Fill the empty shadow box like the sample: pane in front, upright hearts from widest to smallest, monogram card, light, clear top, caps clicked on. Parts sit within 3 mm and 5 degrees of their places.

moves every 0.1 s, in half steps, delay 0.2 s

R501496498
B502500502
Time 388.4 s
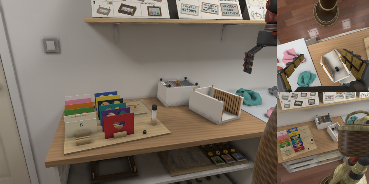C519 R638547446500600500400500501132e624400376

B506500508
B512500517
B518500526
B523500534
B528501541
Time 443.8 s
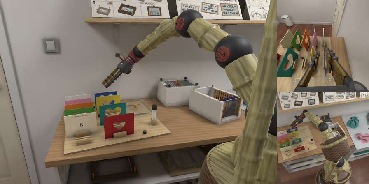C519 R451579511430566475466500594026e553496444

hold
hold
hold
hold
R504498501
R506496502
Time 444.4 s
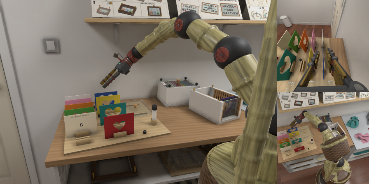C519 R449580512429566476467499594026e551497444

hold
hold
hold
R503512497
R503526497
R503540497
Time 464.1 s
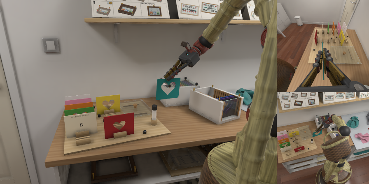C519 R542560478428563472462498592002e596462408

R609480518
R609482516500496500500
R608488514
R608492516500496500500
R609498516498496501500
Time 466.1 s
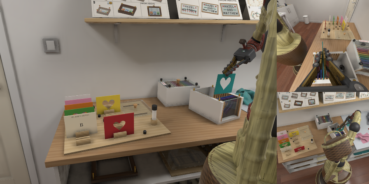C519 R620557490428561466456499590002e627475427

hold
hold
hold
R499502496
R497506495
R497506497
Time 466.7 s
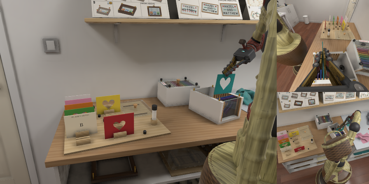C519 R620558490428561466456499590002e627475427

R499506498
R501506498
R501506498
R502506499
R502506499
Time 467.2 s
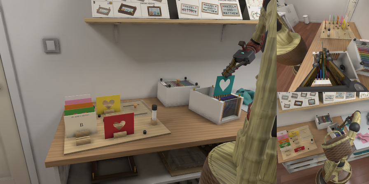C519 R620560490428561466456499590002e627475428

R501506498
R499506496501500498500
R497506495
R497504497503500497500
R499502498
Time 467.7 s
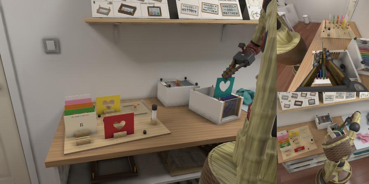C519 R620563491428561466456499590002e628476429

hold
hold
hold
R495516495501500496500
R491536494504500493500
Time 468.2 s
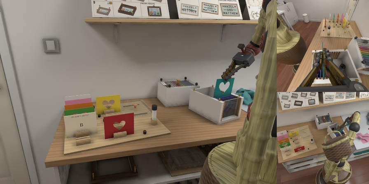C519 R620564490429562466456498590002e628476429

R489552493504500491500
R491560494504500493500
R495566495503500495500
R499566498
R499554498
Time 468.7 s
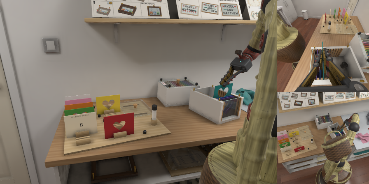C519 R618574490432566467456499590002e627477430

R499538498500500500510
R499516496500500500507
R499504496
hold
hold
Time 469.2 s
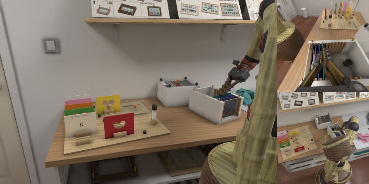C519 R618587490432566467456499590002e628482434

hold
hold
hold
R499470498
R491446496500500500513
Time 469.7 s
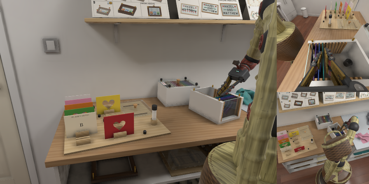C519 R618587490433566467456499590012e628482434

R454448488
R414470480
R391488476500502500500
R386494477
R387496475500502500500
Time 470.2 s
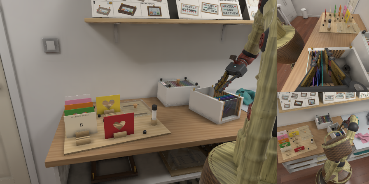C519 R609579488433566468456499590013e623476429

R389496475
R389498473499504502500
R387498473
R387496475502504501500
R386496477
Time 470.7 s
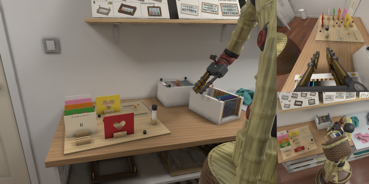C519 R580579482432567468457499590026e609470422

R387498475
R387498475499504502500
R387498475
R387496475
R387496475499504502500
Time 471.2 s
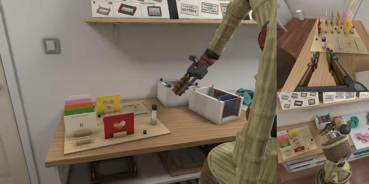C519 R550579476432567470459499591026e598467416

R389496475
R389498475
R388498477501502502500
R388496477501504502500
R388496477
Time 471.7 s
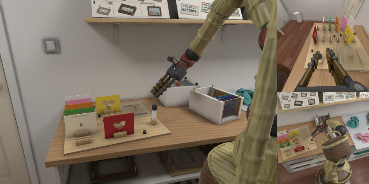C519 R521579470431567471461500592026e588466412

R389496475501504502500
R388498477
R388496477499504502500
R390496478
R390496478
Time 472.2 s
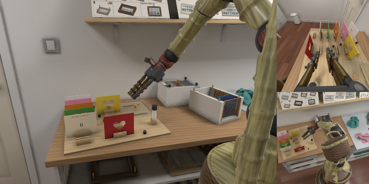C519 R491579464431567472462499593026e577467411

R390496478501504502500
R388496477
R389496475
R390496478499504502500
R390496478
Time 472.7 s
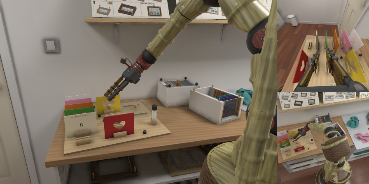C519 R462579458430567474464499593026e564470411

R398496480
R406496480501502502500
R427498485
R449502489
R474500495
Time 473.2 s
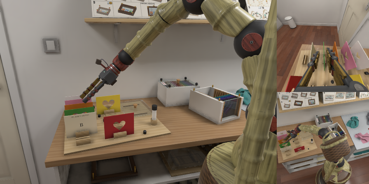C519 R434579453430567475466500594026e549476412

R492496498499502502500
hold
hold
hold
hold
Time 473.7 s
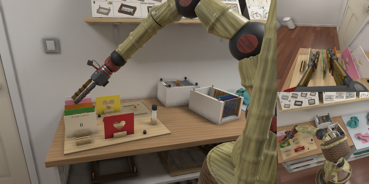C519 R427580451429566475467500594026e545478412

R504496501
hold
hold
hold
R504510499
R505526497
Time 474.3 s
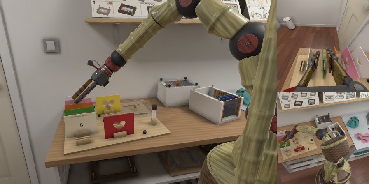C519 R427580452429566475467499594026e545478412

R505540497
R503540497
R502534499
R502522499
R504510499
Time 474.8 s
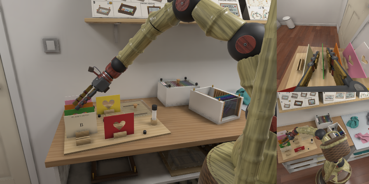C519 R427589451429566475467500594026e543482414

hold
hold
R502496499500500500474
hold
hold
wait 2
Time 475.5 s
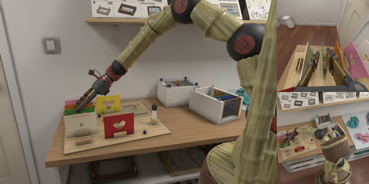C519 R427591451429566475467499594026e542483414

hold
hold
hold
hold
hold
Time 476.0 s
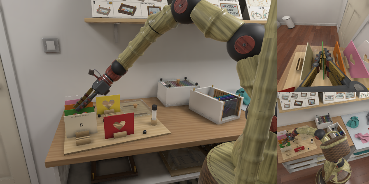C519 R427591451429566475467499594003e542483414

hold
hold
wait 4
R504494499
hold
hold
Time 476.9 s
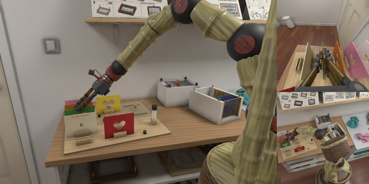C519 R427591451429566475467499594002e542483414

R502496499
hold
R502492499
R502470499
R506444500
R530424506
R557424511
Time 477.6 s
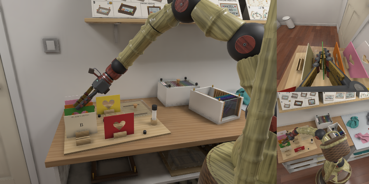C519 R427588451429566475467500594002e543482414

R584442518499498502500
R602464522
R609478524
R611478525500496500500
R612476523
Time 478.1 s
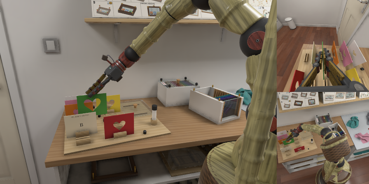C519 R446574455428565475467499594002e556472410

R612478523498496499500
R612478523
R611478525
R611478525500496500500
R611478525
